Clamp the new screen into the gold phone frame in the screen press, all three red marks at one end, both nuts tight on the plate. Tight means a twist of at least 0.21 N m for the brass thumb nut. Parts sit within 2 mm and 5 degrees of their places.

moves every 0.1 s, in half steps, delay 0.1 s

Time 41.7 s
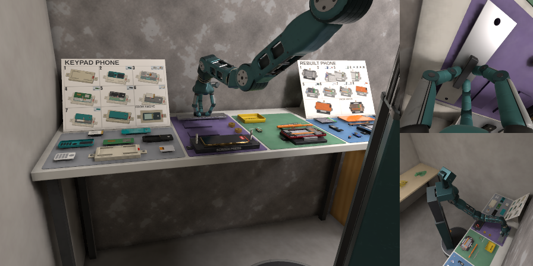C521 R503591548500600500524500403024t500480652i518510652m483510652e542537475

Ri490494495m511494494
Ri493495496m508495495
Ri494496497m507495496
Ri494495497m506495497
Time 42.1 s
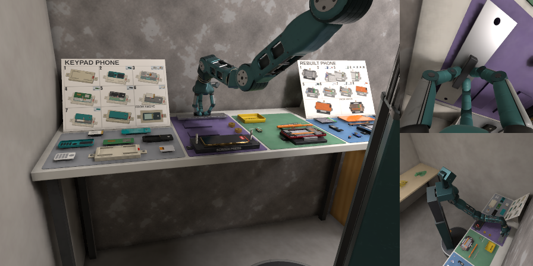C521 R503592549500600500524500403017t500480652i513508650m487507650e542537475

Ri495495497m506494497
Ri495495497m506494497
R500496500i495494497m506493496
R500490500i495494497m506493496e502490500
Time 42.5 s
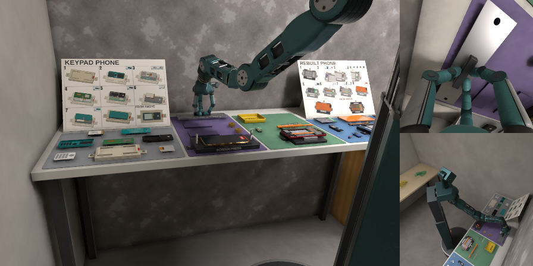C521 R503591549500600500524500403017t500480652i513508651m487507651e542537476

R500478500i496494497m505493496e500478500
R500464500t500513494i496493497m505493496e500466500
R502450500i496493497m505492496e500460500
R500442500i496493497m504492496e500456500
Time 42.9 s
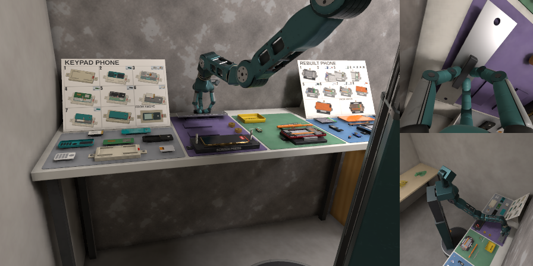C521 R503586549500600500524500403017t500480652i513508651m487507651e542531476

R500446500i497493497m504492496e500458500
R500454498i497493497m504492497e500460500
R500458498i497493497m504492497e500460500
R500460500i497492497m503492497e500460500
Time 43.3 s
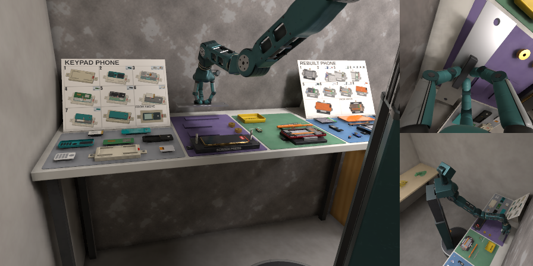C521 R503576549500600500524500403017t500480652i513508651m487507651e542522476

R500460500i498492498m503491497e500460500
R502458500i498492498m503491497e500460500
R500458500t500514494i498492498m503491497e502460500
R500458500i498492497m503491497e500460500
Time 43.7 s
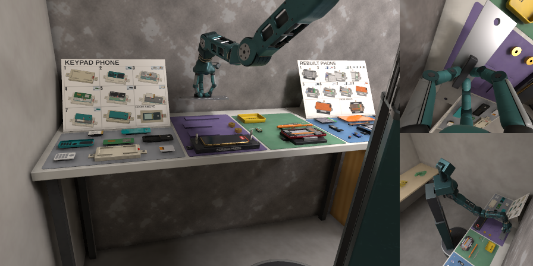C521 R503568549500600500524500403017t500480652i513508651m487508651e542515476

R500458498t500513494i498492497m503491497e500460500
R500458498i498492497m503491497e500460500
R500458498i498492498m503491497e500460500
R500458500i499492498m503491497e500460500
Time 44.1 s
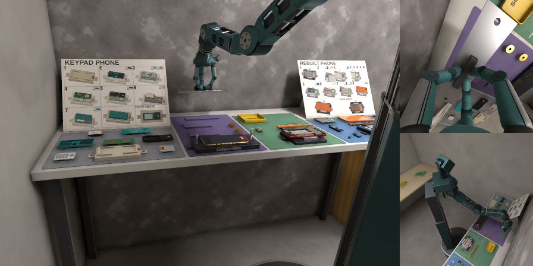C521 R503559549500600500524500403017t500480652i513508651m487508651e542505476

R502458500i499492498m503491497e500460500
R502458500i498492497m503491497e502460500
R500456500t500514493i498492497m503491497e500458500
R500456500i498492497m503491497e500458500
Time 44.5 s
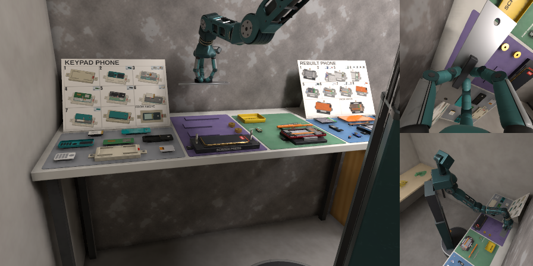C521 R503550549500600500524500403017t500480652i514508651m487508651e542496476

R500462498i499492498m503491497e500458500
R500474498i499492498m503491497e502464500
R500488500i499492498m503491497e502480500
Ri498492498m503491497
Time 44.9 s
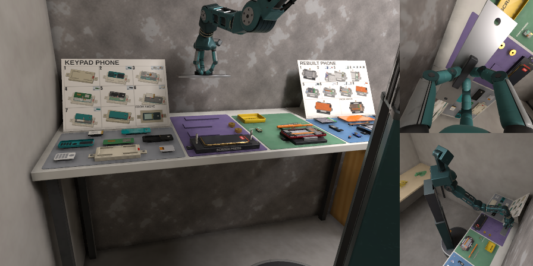C521 R503544549500600500524500403017t500480652i514508651m487508651e542490476

R502496500i498492498m503491497
R500494500i498492497m503491497
Ri498492497m503491497
Ri498492497m503491497
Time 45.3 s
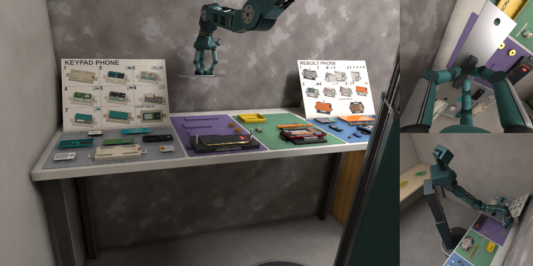C521 R503544549500600500524500403017t500480652i514508651m487508651e542489475

Ri499492498m503491497 B495500500
Ri499492498m503491497 B487500500
Ri499492498m503491497 B481500500
Ri498492498m503491497 B485500500
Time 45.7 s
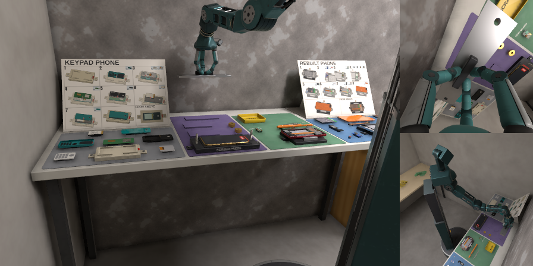C521 R505544548501600500524500403017t500480652i514508651m487508651e546489474

Ri498492498m503491497
Ri498492498m503491497
Ri498492497m503491497
Ri498492497m503491497
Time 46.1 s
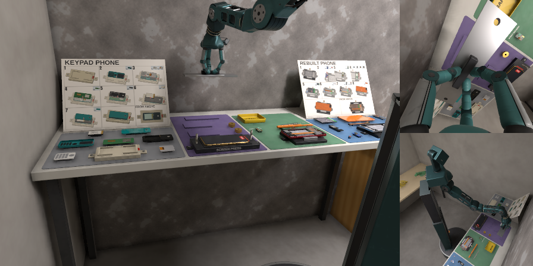C521 R510543545500600500524500403017t500480652i514508651m487508651e548489473

Ri498492497m503491497
Ri499492498m503491497
Ri499492498m503491497
Ri499492498m503491497
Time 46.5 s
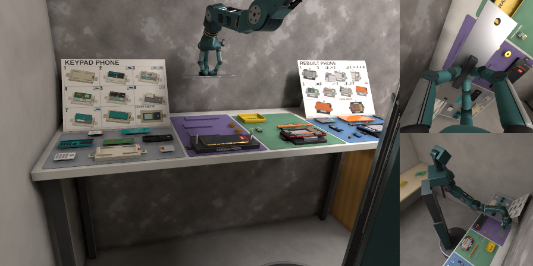C521 R508544546500600500524500403017t500480652i514508651m487508651e547489473

Ri498492498m503491497
Ri498492498m503491497
R500502490i498492498m503491497
R506506472i498492497m503491497
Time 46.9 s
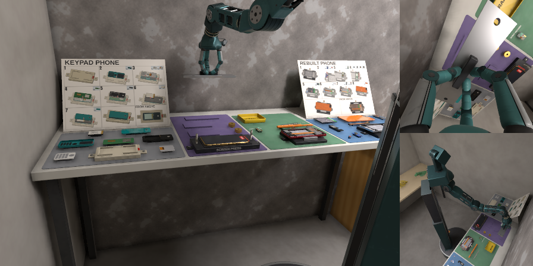C521 R508544546500600500524500403017t500480652i514508651m487508651e548489473

R511514457i498492497m503491497
R511518448i498492497m503491497
R511526436502500500500i499492498m503491497
R512532422i499492498m503491497
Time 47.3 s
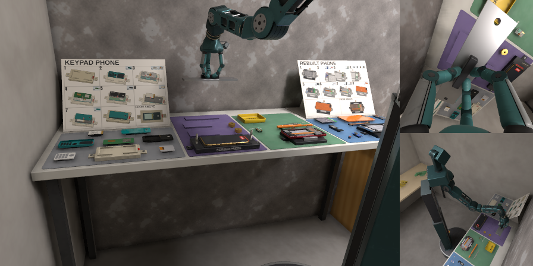C521 R510547537500600501524500403017t500480652i514508651m487508651e551499463

R514538411502500500500i499492498m503491497
R517538406i498492498m503491497
R518538404i498492498m503491497
R518538404500500502500i498492498m503491497
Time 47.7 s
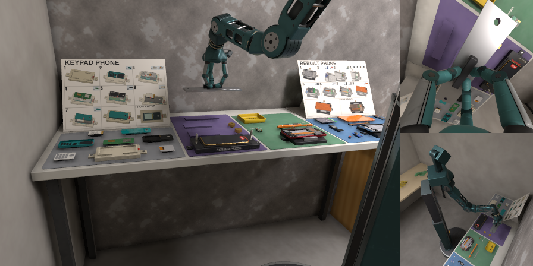C521 R513556518500600502524502403017t500480652i514508651m487508651e559511446

R517540406502500502500i498492497m503491497
R515540407i498492497m503491497
R517540406i498492497m503491497
R516540404500500500500i499492498m503491497
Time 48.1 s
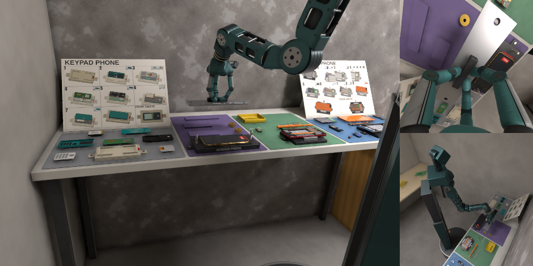C521 R516563500499600504524504403017t500480652i514508651m487508651e566516434

R515538409502500500500i499492498m503491497
R515536415i499492498m503491497
R514532430i498492498m503491497
R511526447i498492498m503491497
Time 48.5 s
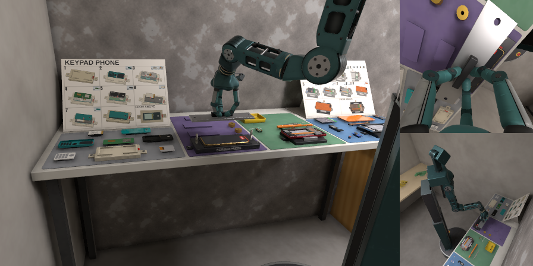C521 R520572481500600505525505403017t500480652i514508651m487508651e577519421

R507520464500500502500i498492497m503491497
R505520474i498492497m503491497
R503514483i498492497m503491497
Ri499492498m503491497
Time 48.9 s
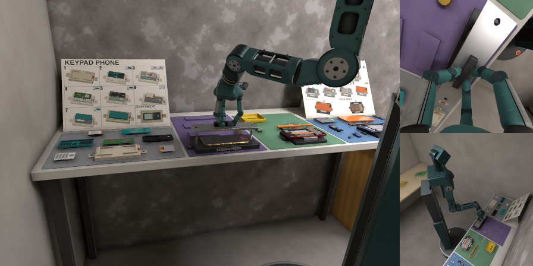C521 R522578471499600505525505403017t500480652i514508651m487508651e583520416

Ri499492498m503491497
Ri499492498m503491497
Ri498492498m503491497
R502500502498498498500i498492498m503491497
R502504502i498492498m503491497
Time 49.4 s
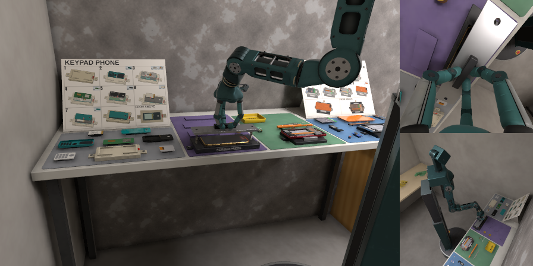C521 R522578471499600505525505403017t500480652i514508651m487508651e583520417

R500508500498498498500i498492497m503491497
R500508500i498492497m503491497
R500506500i498492497m503491497
R500504500i499492498m503491497
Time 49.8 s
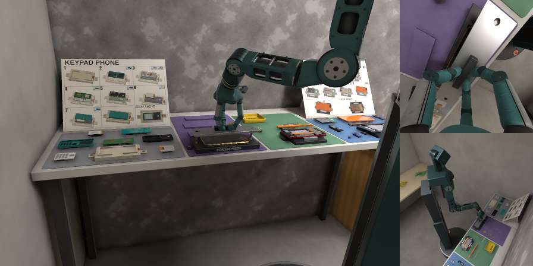C521 R522580471500600503526503403017t500480652i514508651m487508651e582520417

R500504500i499492498m503491497
Ri499492498m503491497
Ri498492498m503491497
Ri498492498m503491497
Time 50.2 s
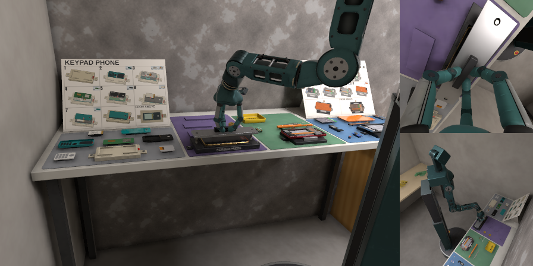C521 R522581471500600503526503403017t500480652i514508651m487508651e582520417

Ri498492498m503491497
R500504500i498492497m503491497
R502512500i498492497m503491497
R500516500i498492497m503491497
R500518498i499492498m503491497
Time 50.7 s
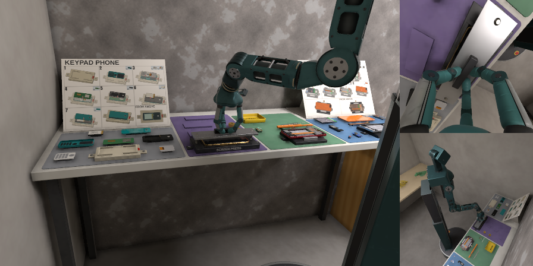C521 R522584471500600503526503403017t500480652i514508651m487508651e582520417

R500514498i499492498m503491497
R500510500i499492498m503491497
R500506500i498492498m503491497
R502504500i498492498m503491497
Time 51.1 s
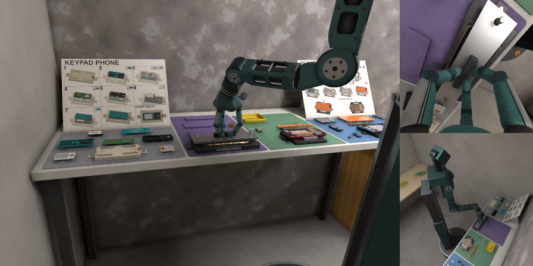C521 R522586471500600503526503403017t500480652i514508651m487508651e582520417

Ri498492498m503491497
R502500500i498492497m503491497
Ri498492497m503491497
Ri499492498m503491497
R500500500t500513494i498494498m504494497
R500502500t500506497i499496499m501496499
Rt500499500i500500499m500500501
Ri501501500m499501500
Rt500499500i502501500m498501500
Rt500499500i502501501m498501500
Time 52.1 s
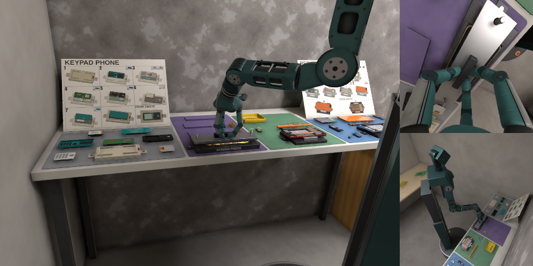C521 R522587471500600503526503403020t500478653i515508650m486508651e582520417

Rt500497500i503502500m496502500
Rt500490500i510506501m489507501
Rt500489500i511507501m488507501
Rt500490499i508505501
Rt500499500i504502501m493504501
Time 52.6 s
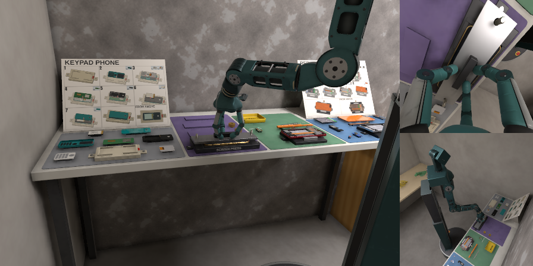C521 R522587471500600503526503403038t500470653i522513651m478513651e582520417

R500494500t500503500i502501501m495503501
R500480500i502501501m495503501
R503472505m499500500
R508470517500502500500i500500501m502499500
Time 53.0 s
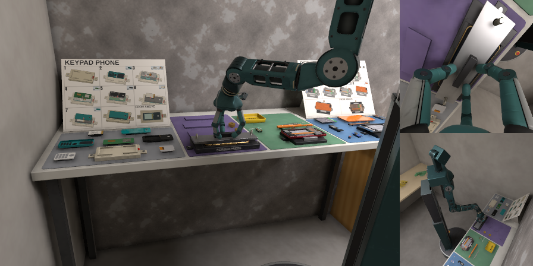C521 R522584471500600503526503403047t500469652i527515652m471517652e582520417

R518474537500504500500i499500500
R527482560498504500500m502499500
R536490574498504498500
R540496583498504498500
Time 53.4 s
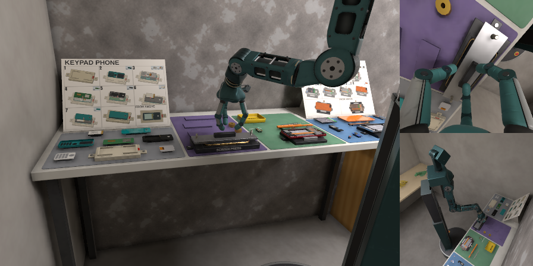C521 R526580479500600503524503403045t500470652i526515653m473516652e581520418

R541500587498504500500
R543502585500506500500
R538506572
R529510557500504500500
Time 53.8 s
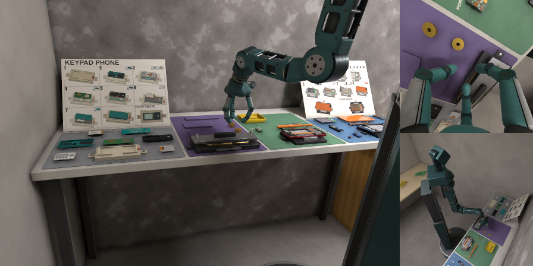C521 R535580499500600501520501402044t500470652i526515653m473515652e576519427

R521518541
R514526528500502498500
R507524515500502498500
hold
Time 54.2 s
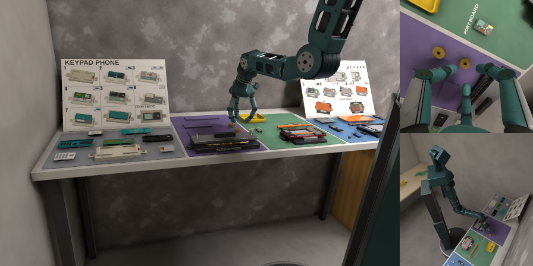C521 R539583506500600500519500402044t500470652i526515653m473515652e574518431

hold
hold
R500502500
R500520500
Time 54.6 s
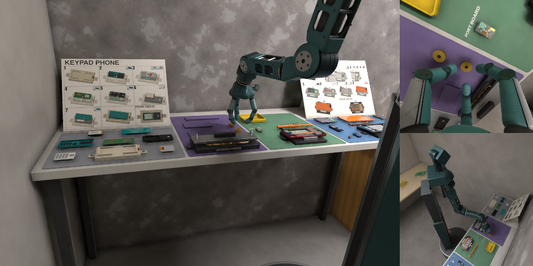C521 R540585507501600500518500402044t500470652i526515653m473515652e574518432

R500538500
R500542498
R498534500500500502500
R500524500
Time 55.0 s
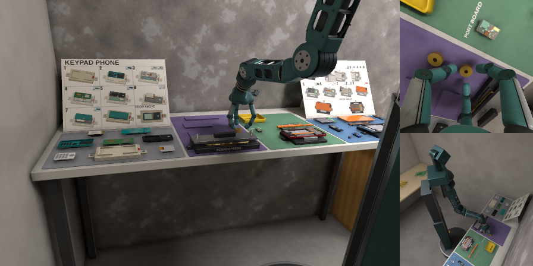C521 R540592507501600500518500402044t500470652i526515653m473515652e573517434

R500518500
R500510498
hold
hold
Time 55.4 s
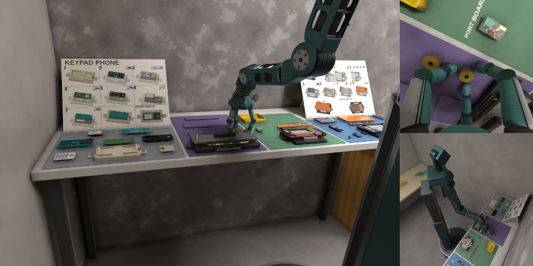C521 R539595507500600500518500402044t500470652i526515653m473515652e573517434

hold
Rt500505500i495497500m504498500
Rt500511500i490494500m509495500
Rt500511500i490494500m510494500
Rt500505500i495497500m506497500
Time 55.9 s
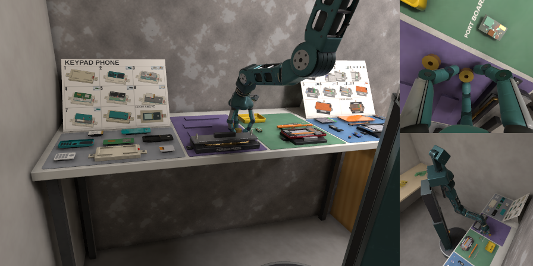C521 R539595507500600500518500402027t500478653i519511653m480511652e573517434

Rt500499500i499500500m504498500
Rt500503499i495497498m503498499
Rt500507498i491495496m507496497
Rt500508497i490494495m508495496
hold
Rt500507497i490494495m508495496
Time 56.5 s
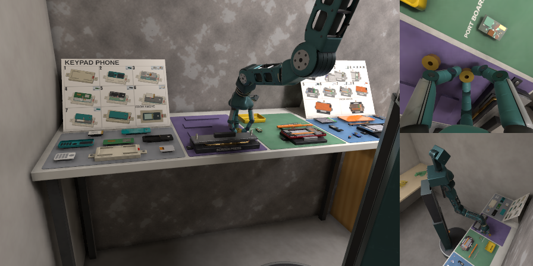C521 R539595507500600500518500402024t500480652i518510653m482510652e573517434

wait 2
R500486500i490494495
R500472500500498500500t500508497m509495496
R502460498500496500500i490493495
R502450491500494500500
